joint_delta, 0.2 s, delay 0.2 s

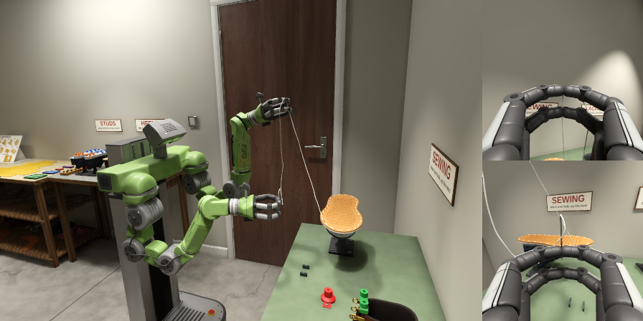R joints -2 -19 86 82 39 -72 100, 621 -110 1032, 95 31 0, 31 -95 0, 0, tips 18 -7 130, 18 5 130, -18 6 130, -18 -6 130. L joints -17 55 62 61 24 -81 122, 614 33 1374, 90 -29 33, -35 -93 15, 0, tips 18 7 131, 18 -5 131, -18 -6 131, -18 6 131. Torso joints 393. Base. Camera 890 -1037 1444, -40 89 -24, 92 39 -5

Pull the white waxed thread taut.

R500501499498499501500500t500502498i500495497m500496497r500504497 L561406683432733127602500t500496498i500506496m500506496r500494496 B500500500
